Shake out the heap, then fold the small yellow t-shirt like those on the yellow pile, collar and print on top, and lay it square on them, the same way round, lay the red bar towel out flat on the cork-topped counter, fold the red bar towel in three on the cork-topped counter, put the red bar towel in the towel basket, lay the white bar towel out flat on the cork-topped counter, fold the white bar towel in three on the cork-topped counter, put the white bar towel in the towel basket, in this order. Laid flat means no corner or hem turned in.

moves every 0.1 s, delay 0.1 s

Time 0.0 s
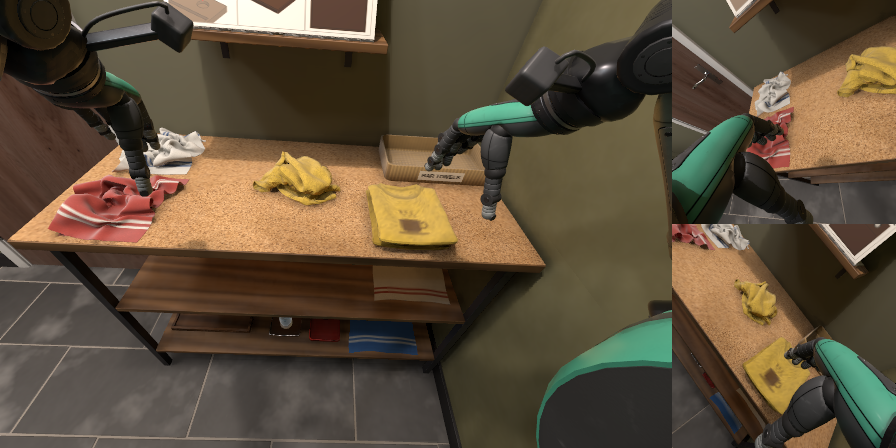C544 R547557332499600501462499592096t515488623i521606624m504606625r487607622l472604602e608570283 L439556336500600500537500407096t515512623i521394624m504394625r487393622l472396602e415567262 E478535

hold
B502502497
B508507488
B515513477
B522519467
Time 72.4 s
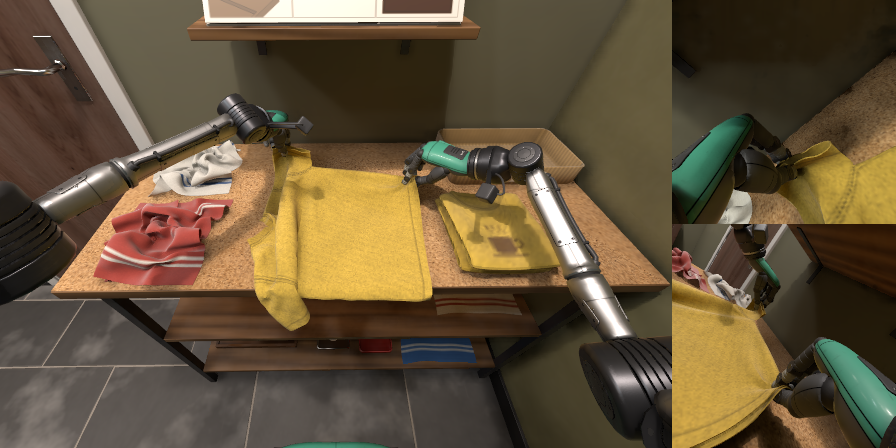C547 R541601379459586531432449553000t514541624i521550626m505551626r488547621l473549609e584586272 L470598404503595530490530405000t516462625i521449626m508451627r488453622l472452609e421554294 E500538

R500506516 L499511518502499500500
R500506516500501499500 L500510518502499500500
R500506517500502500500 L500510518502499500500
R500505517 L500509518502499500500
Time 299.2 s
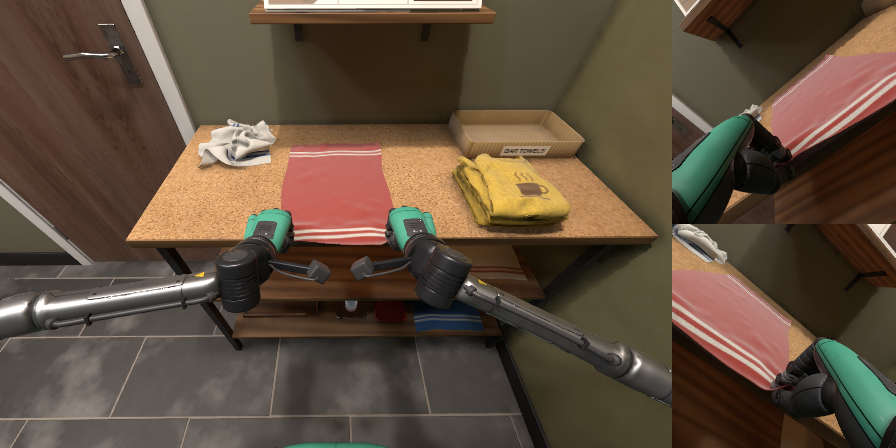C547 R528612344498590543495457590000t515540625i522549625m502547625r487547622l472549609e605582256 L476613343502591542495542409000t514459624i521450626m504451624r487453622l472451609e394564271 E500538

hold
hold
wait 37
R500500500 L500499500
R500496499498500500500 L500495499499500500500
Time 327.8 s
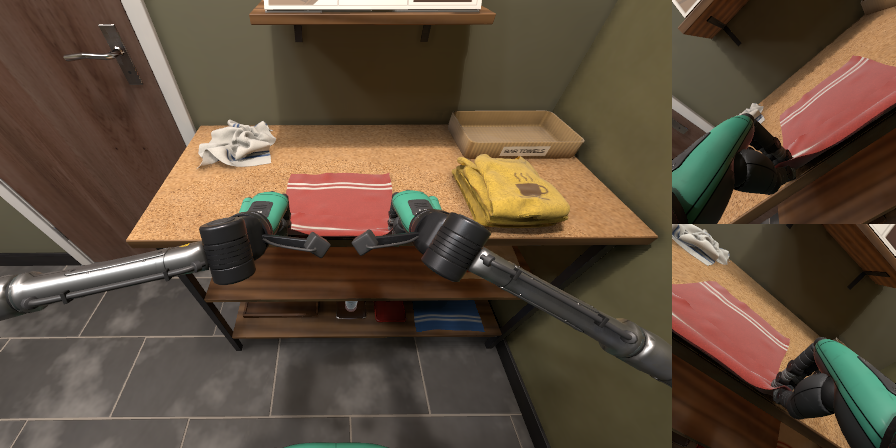C547 R529600342498595531495469595000t514541624i522552626m505550627r488547621l472549610e604580261 L476601342502595531495531405000t514462625i521450626m503447625r487453621l472451609e393561272 E500538

R499479501494500499500 L501479501494500501500
R500479501493500499500 L501480502493500500500e502487509
R500479502493500500500 L500479502493500500500
R500481502494500500500 L500480502494500500500
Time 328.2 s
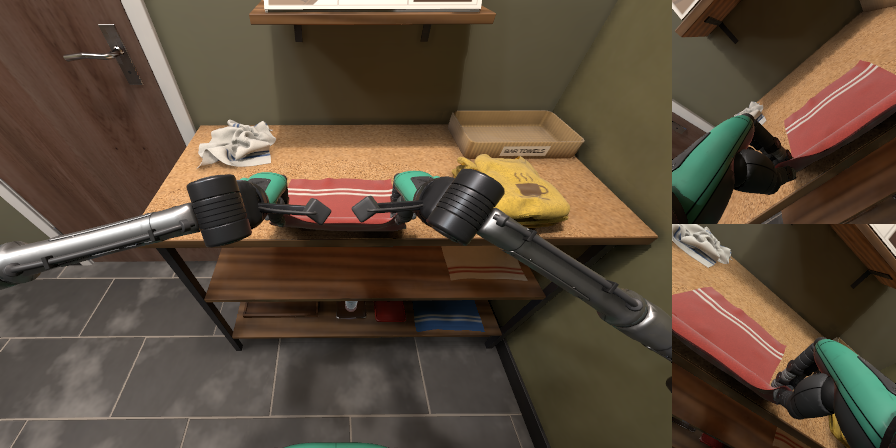C547 R528592342499598522495478597000t514541624i522552626m505550627r488547621l472549610e601578268 L476592342501598522495522403000t514462625i521450626m503447626r487453621l472451609e394555276 E500538

R500485501495500500500 L500485502495500500500
R500490501497500500500 L500490501497500500500
hold
R500499500499500500500
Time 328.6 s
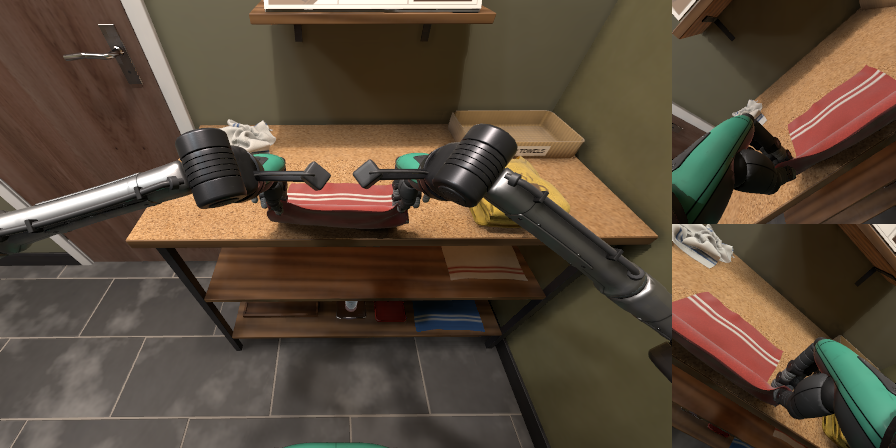C547 R529586342499599516495484599000t514541624i522552626m505550627r488547621l472549610e599576271 L476587342501599516495516401000t514462625i521450626m503447626r487453621l472451609e395554277 E500538

hold
hold
hold
R500500504 L500499506499500500500
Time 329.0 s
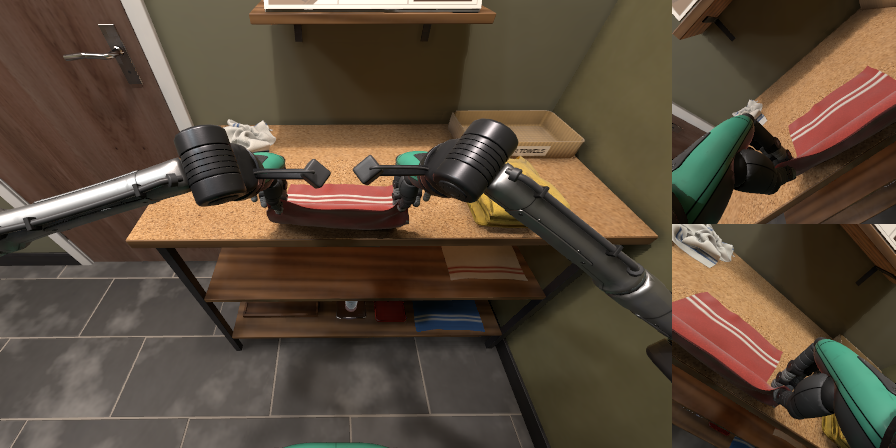C547 R529586342499599515495485599000t514541624i522552626m505550627r488547621l472549610e599576271 L476587342501599516495516401000t514462625i521450626m503447626r487453621l472451609e395554277 E500538

R501500509499500500500 L500499512
R501500515498500500500 L501500518498500500500
R501500519498500500500 L501501521497500500500
R502500520497500500500e494494511 L501500522497500501500
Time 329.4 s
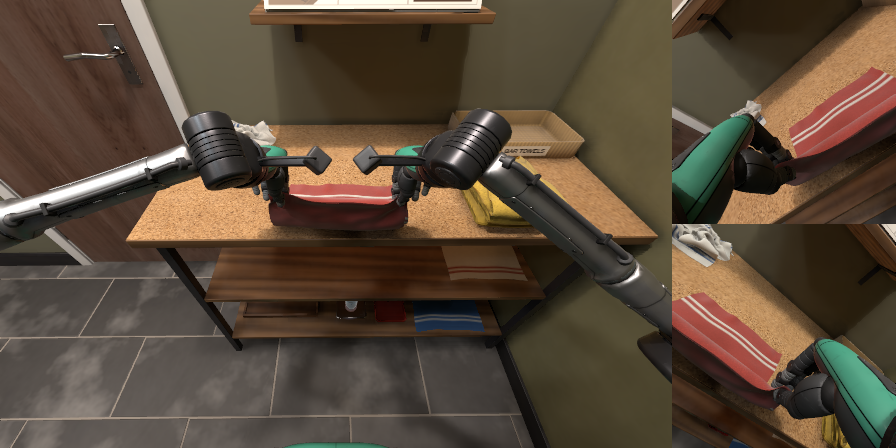C547 R529586347499599513495487599000t514541624i522552626m505550627r488547621l472549610e597576273 L476587348501599513495513401000t514462625i521450626m503447626r487453621l472451609e397554279 E500538

R501500520497500500500 L501500522
R501501520498500500500 L500501522498499500500
R501503521498500500500 L500503522498499500500
R501506521498500500500 L500506521498500500500e510498508
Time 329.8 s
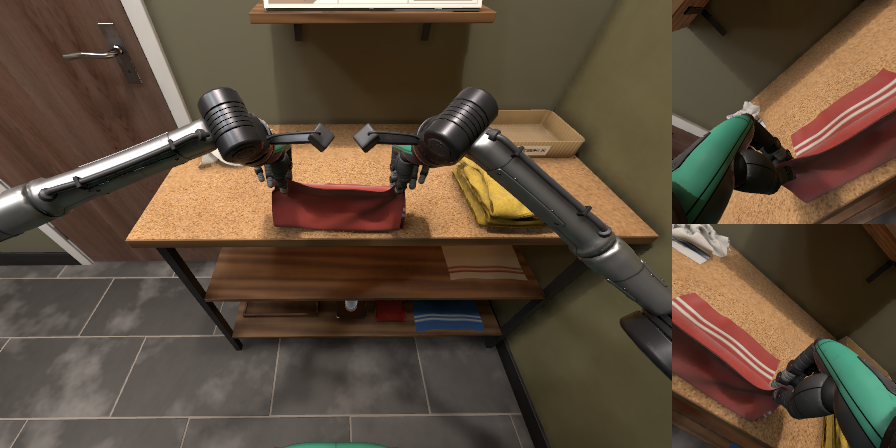C547 R529587356499600509494491599000t514541624i522552626m505550627r488547621l472549610e594573278 L476587357500600509495509401000t514461625i521450626m503447626r487453621l472451609e402553283 E500538

R500509521498500500500 L499509521498500500500e510498507
R500510520498500500500 L499510520498500500500
R500511519 L499511519498500500500
R500513518499500500500 L499513518
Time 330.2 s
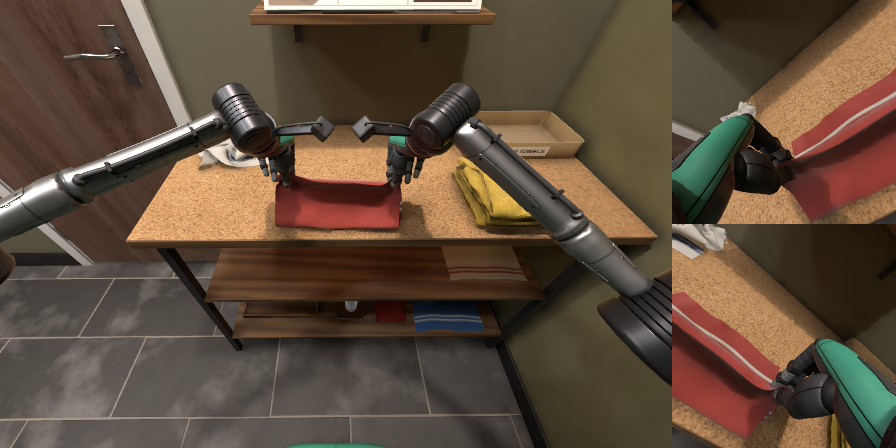C547 R529591365500600505494495600000t514541624i522552626m505550627r488547621l472549610e589573281 L476591367500600505495505400000t514461625i521450626m503447626r487453621l472451609e406553287 E500538

R500513518499500500500 L499514518
R501515517 L500515517500500500500
R501516516500500500500 L500516515
R501517514 L499517514500500500500
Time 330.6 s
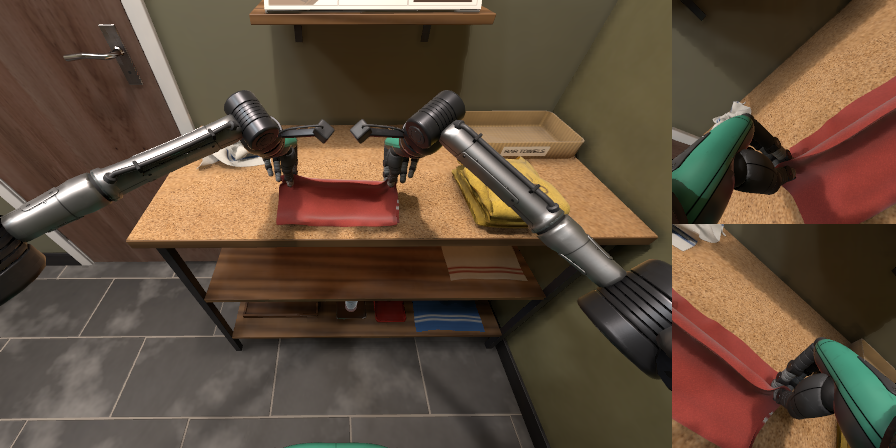C547 R529598374500600503494497600000t514541624i522552626m505550627r488547621l472549610e584573284 L477598375500600504495504400000t514461625i521450626m503447626r487453621l472451609e413556290 E500538

R500517513m500487493 L499517513
R500518512 L499518512
R501518511 L499518511
R501516508 L499515508
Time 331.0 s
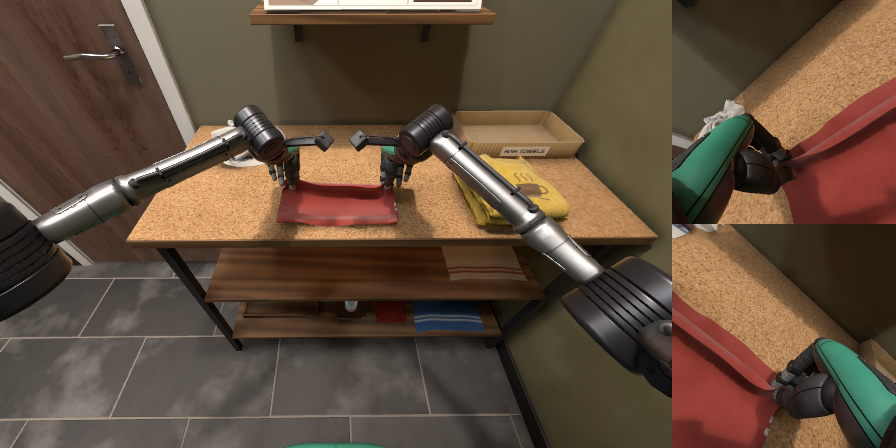C547 R529606380500600503494497600000t515541624i522552626m505550627r488547621l472549610e580574285 L476606381501600503495504400000t514461625i521450626m503447626r487453621l472451609e417559291 E500538

R501512505 L500511505
L499506502
R500501500 L499501500500500501500
hold
